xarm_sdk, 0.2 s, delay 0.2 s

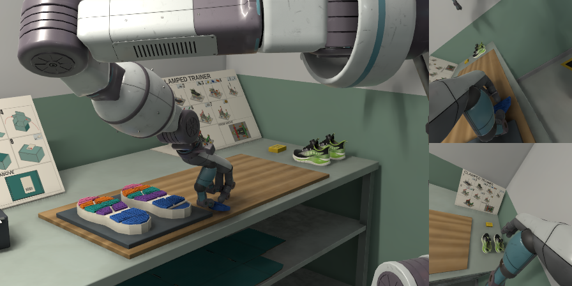R 651 -183 333, 0 0 -100, 100 0 0, 119, tips 21 -14 152, 30 130 154, 6 130 155. L 461 283 26, 0 0 -100, -55 84 0, 10, tips 24 -35 133, 26 -78 135, 9 -54 89. Base. Camera -872 719 539, 92 -30 -24, -31 -95 0
right.set_servo_cartesian([651.1, -183.1, 333.1, 180.0, 0.0, 90.0])
right.set_gripper_position(850)
right.move_thumb(21.3, -13.6, 151.9)
right.move_index(30.0, 129.6, 153.6)
right.move_middle(5.7, 130.3, 154.5)
left.set_servo_cartesian([461.5, 282.7, 26.3, -180.0, 0.0, -146.9])
left.set_gripper_position(71)
left.move_thumb(24.0, -35.4, 132.9)
left.move_index(26.2, -77.8, 135.0)
left.move_middle(8.5, -53.7, 88.8)
base.move(0.0, 0.0, 0.0)

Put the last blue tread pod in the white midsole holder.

right.set_servo_cartesian([650.7, -183.2, 333.2, 179.9, 0.0, 90.0])
left.set_servo_cartesian([456.0, 296.8, 70.1, -180.0, 0.0, -133.4])
left.set_gripper_position(0)
left.move_thumb(24.4, -41.4, 131.2)
left.move_index(27.5, -71.4, 133.3)
left.move_middle(8.5, -53.8, 82.1)
base.move(0.0, -0.1, 0.0)
